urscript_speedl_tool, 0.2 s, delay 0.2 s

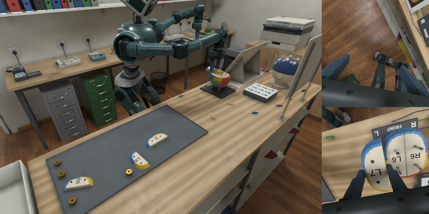R 337 459 1118, -5 100 -5, 78 7 62, 48. L 277 358 1498, 0 100 0, -12 0 -99, 110. Base. Camera 642, -1 56 83, 100 2 0

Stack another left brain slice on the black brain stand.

speedl(in_tool([0.001, 0.002, -0.001, 0.00, 0.00, 0.00]), a=5) # right
rq_move(163) # right
speedl(in_tool([0.000, 0.000, 0.000, 0.00, 0.00, 0.00]), a=5) # left
rq_move(0) # left
set_base([0.059, 0.085, 0.00])
